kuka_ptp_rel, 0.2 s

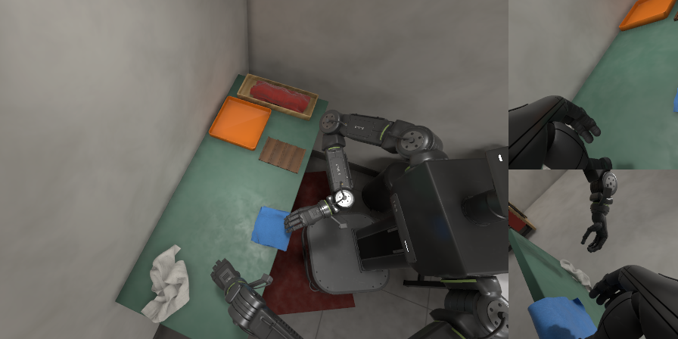R joints 39 46 -92 135 -37 -72 88, 383 -49 852, 60 20 -78, 74 24 63, 53, tips 13 7 105, 18 72 106, 3 72 105, -10 72 102, -23 74 91. L joints 94 30 -103 73 104 -45 -11, 610 86 942, -1 0 -100, -65 76 0, 27, tips 13 -20 104, 18 -59 105, 4 -59 105, -11 -59 102, -24 -60 92. Torso joints 676. Base. Camera 533 107 1783, -2 -39 -92, -100 6 -1

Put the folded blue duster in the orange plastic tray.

R: PTP_REL {A1 -6.88, A2 -0.96, A3 1.66, A4 -2.76, A5 -12.04, A6 0.58, A7 2.60}
R: GRIP(52.6)
L: PTP_REL {A1 0.10, A2 -0.01, A3 0.04, A4 -0.03, A5 0.07, A6 -0.12, A7 -0.01}
SET_torso({t1 -1.2})
